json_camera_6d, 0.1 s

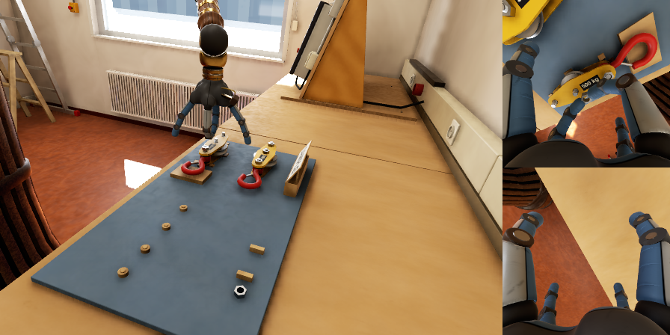R -436 114 57, -7 88 46, 2 46 -89, 195, tips 0 -110 179, 109 0 179, 0 109 179, -109 0 179. L -126 -99 965, -8 89 46, -9 45 -89, 15, tips 0 17 162, 116 0 177, 0 -18 162, -116 0 177. Base. Camera 1416, 8 -88 -47
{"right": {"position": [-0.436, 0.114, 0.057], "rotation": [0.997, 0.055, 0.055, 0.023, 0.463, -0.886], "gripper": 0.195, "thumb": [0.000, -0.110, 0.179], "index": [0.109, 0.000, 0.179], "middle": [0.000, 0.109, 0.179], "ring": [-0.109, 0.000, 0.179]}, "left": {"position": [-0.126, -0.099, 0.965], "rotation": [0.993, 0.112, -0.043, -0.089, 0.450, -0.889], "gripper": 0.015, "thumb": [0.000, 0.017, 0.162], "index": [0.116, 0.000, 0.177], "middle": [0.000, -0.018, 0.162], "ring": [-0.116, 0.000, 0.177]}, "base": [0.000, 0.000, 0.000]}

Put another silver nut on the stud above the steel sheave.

{"right": {"position": [-0.435, 0.115, 0.057], "rotation": [0.997, 0.056, 0.056, 0.024, 0.462, -0.886], "gripper": 0.195, "thumb": [0.000, -0.110, 0.179], "index": [0.109, 0.000, 0.179], "middle": [0.000, 0.109, 0.179], "ring": [-0.109, 0.000, 0.179]}, "left": {"position": [-0.125, -0.097, 0.971], "rotation": [0.993, 0.113, -0.039, -0.086, 0.456, -0.886], "gripper": 0.000, "thumb": [0.000, 0.014, 0.160], "index": [0.116, 0.000, 0.177], "middle": [0.000, -0.013, 0.159], "ring": [-0.116, 0.000, 0.177]}, "base": [0.000, 0.000, 0.000]}
